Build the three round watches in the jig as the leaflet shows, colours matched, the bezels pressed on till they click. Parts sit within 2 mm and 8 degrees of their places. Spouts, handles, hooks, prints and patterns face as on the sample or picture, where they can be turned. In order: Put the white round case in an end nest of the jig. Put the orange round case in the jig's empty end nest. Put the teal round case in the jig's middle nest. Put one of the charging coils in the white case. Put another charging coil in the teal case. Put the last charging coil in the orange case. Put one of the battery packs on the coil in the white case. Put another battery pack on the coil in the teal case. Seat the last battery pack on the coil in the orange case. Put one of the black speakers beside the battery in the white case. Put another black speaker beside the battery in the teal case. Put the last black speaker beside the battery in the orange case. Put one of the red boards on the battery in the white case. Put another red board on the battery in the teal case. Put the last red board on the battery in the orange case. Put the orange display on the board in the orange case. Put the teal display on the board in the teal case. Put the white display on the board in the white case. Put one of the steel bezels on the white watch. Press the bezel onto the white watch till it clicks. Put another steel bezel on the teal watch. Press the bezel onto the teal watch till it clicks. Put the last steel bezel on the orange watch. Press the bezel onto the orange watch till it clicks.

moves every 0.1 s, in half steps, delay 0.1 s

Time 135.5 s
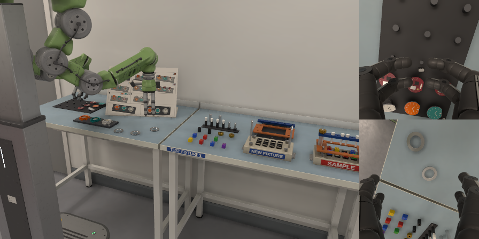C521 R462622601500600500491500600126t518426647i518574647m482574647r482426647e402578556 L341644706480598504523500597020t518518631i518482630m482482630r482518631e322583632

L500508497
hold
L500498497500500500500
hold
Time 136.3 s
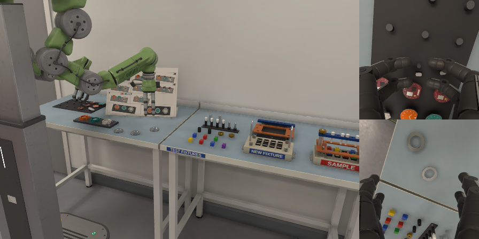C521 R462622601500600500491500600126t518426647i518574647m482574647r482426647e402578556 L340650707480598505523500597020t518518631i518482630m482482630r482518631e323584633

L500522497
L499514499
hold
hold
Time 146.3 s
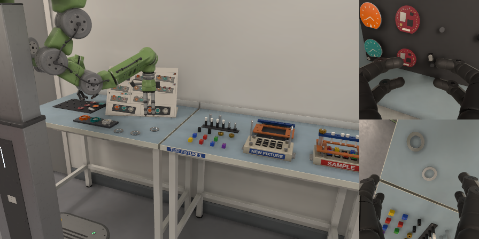C521 R462622601500600500491500600126t518426647i518574647m482574647r482426647e402578555 L351647720521598497406521526046t518531630i518469631m482469631r482532631e319576647

hold
hold
L501498499
hold
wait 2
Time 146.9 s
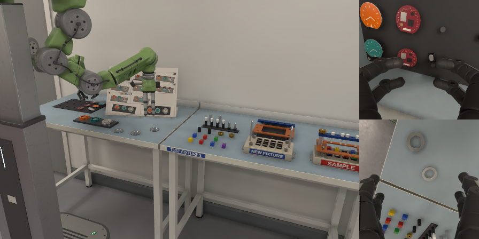C521 R462622601500600500491500600126t518426647i518574647m482574647r482426647e402578555 L352647720521598498406521526046t518531630i518469631m482469631r482532631e319576647

L500510497
L501520499
L503522497
L500516497
L500508497
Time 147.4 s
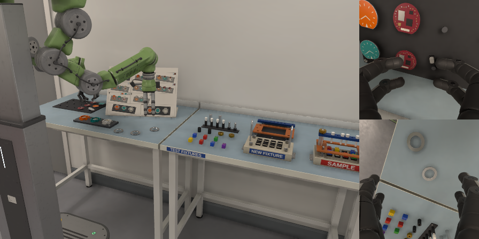C521 R462622601500600500491500600126t518426647i518574647m482574647r482426647e402578555 L352651720521598497406521526046t518531630i518469631m482469631r482532631e319575648

L499502499
hold
hold
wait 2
L504498496
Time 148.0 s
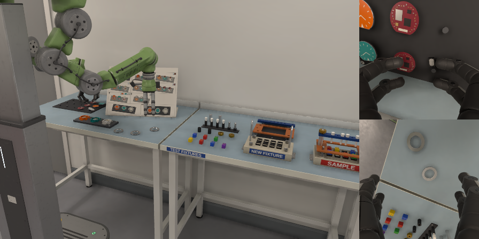C521 R462622601500600500491500600126t518426647i518574647m482574647r482426647e402578555 L352652720521598498406521526046t518531630i518469631m482469631r482532631e319575648

L508498494
L510498495
L510498495
L510498495
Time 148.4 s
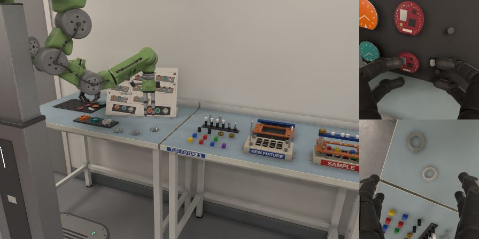C521 R462622601500600500491500600126t518426647i518574647m482574647r482426647e402578555 L354652720521598498406521526046t518531630i518469631m482469631r482532631e320575648

L508498494
L504498496
hold
hold
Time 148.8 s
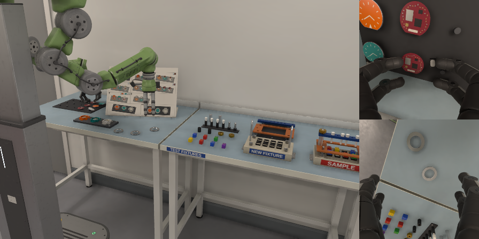C521 R462622601500600500491500600126t518426647i518574647m482574647r482426647e402578555 L355652719521598498406521526046t518531630i518469631m482469631r482532631e321575648

L499474499t500496500i500506500m500506500r500494500
L497452497t500490500i500511500m500511500r500489500
L494450497501508501500t500487500i500512500m500512500r500488500
L488464495502520504500t500499500i500502499m500501499r500498499
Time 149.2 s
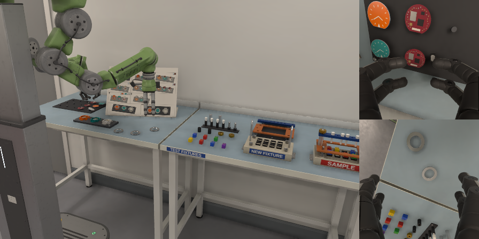C521 R462622601500600500491500600126t518426647i518574647m482574647r482426647e402578555 L355646719521598498406521526033t518525630i518476631m482476631r482525631e320576647

L487478496500534508500t500499499i500503498m500503498r500497498
L490488499500546511500t500501500i500503500m500503500r500497500
L491494498502552513500t500498501
L491494498502554513500t500496501r500497501
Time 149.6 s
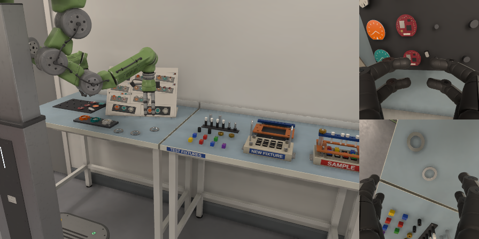C521 R462622601500600500491500600126t518426647i518574647m482574647r482426647e402578555 L353642719514599494415515551025t518522630i518480630m482480630r482520630e321574648

L490494496502554515500t500498499i500502499m500502499r500498499
L487494496503554514500t500496498i500505498m500505498r500495498
L487498493502554513500t500501500i500501500m500500501r500499500
L487498496502554513500t500499500i500503500m500503500r500497500
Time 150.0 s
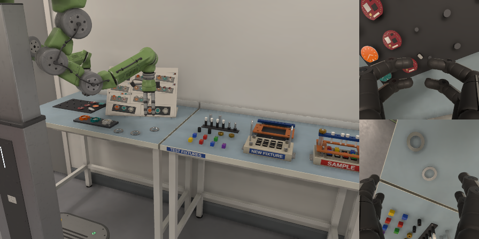C521 R462622601500600500491500600126t518426647i518574647m482574647r482426647e402578555 L350642718501600493440507580018t518518629i518484629m482484629r482516629e324571650

L487498496502552513500t500500501i500497501m500498501r500502501
L488500495502552513500i500498501
L488502495503554514500
L490500496503554514500
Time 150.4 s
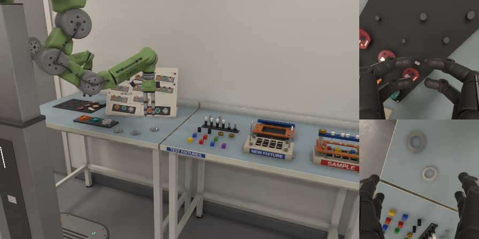C521 R462622601500600500491500600126t518426647i518574647m482574647r482426647e402578555 L348642718490599496474502597019t518518630i518483630m482483630r482517630e326571649

L488506495501554514500
L488508495502550513500
L488524495502530507500
L491530498
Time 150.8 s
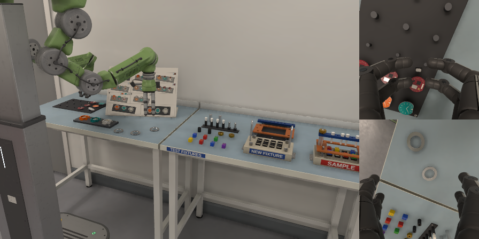C521 R462622601500600500491500600126t518426647i518574647m482574647r482426647e402578555 L345644717480598503511500599020t518518631i518483631m482482630r482518630e328573646

L494522497500502500500
L497508497
L499500499
hold
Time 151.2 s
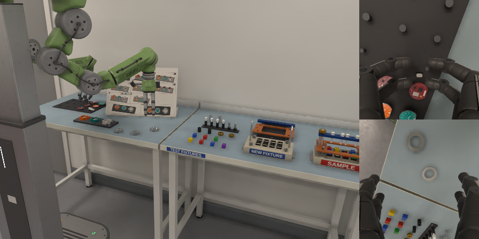C521 R462622601500600500491500600126t518426647i518574647m482574647r482426647e402578555 L345648717480598503513500599020t518518631i518483631m482482630r482518630e328574645

L499500499
L499510499
L496524499501500501500
L497528497
L499522499
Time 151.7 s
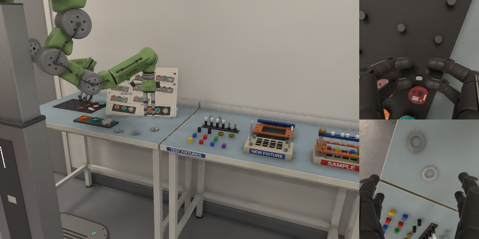C521 R462622601500600500491500600126t518426647i518574647m482574647r482426647e402578555 L344651717479598503513500599020t518518631i518483631m482482630r482518630e328574646

L499512499
hold
hold
hold
